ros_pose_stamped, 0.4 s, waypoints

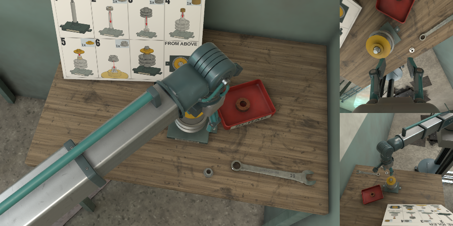R 564 584 184, 0 0 -100, 82 -58 0, 54. Base. Camera 548 203 1008, -7 42 -91, 99 17 0
pose: {position: {x: 0.5638, y: 0.5844, z: 0.1843}, orientation: {x: -0.889, y: -0.459, z: 0.000, w: 0.001}}
gripper: {position: 0.0541}
base: {forward: 0.0000, left: 0.0000, turn_left: 0.000}

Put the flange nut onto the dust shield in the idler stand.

pose: {position: {x: 0.6046, y: 0.5093, z: 0.0988}, orientation: {x: -0.849, y: -0.528, z: 0.002, w: -0.001}}
gripper: {position: 0.0381}
base: {forward: -0.0001, left: 0.0000, turn_left: 0.000}
